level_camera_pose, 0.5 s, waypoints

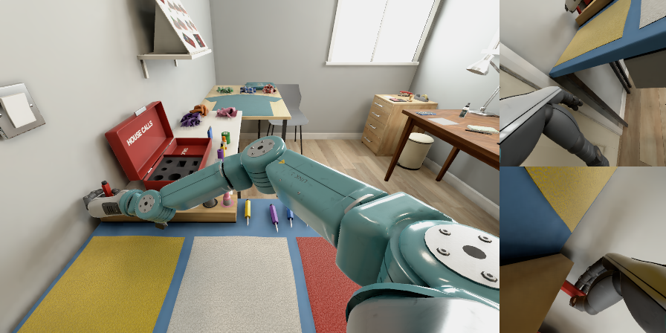R -408 382 462, -54 17 83, -84 -2 -54, 15, tips 15 29 125, 21 58 126, 4 59 125. L -248 518 -20, 2 100 -2, 77 -3 -64, 96, tips 15 12 123, 21 -106 124, 4 -106 125. Base. Head -50 32. Camera 1312, 0 53 85, 100 0 0
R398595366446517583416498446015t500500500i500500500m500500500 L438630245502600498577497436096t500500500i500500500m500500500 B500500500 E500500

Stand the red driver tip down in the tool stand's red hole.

R398595366446517582416498446028t500493499i500512499m500508500 E501501
